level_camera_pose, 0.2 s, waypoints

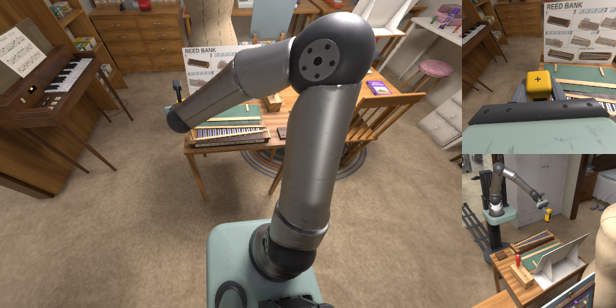R -190 437 532, -23 49 84, 97 0 26, 42. Camera 1447, 0 82 57, 100 0 0
R452609383477549584597500526042

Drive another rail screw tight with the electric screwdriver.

R452611383477549584597500526025
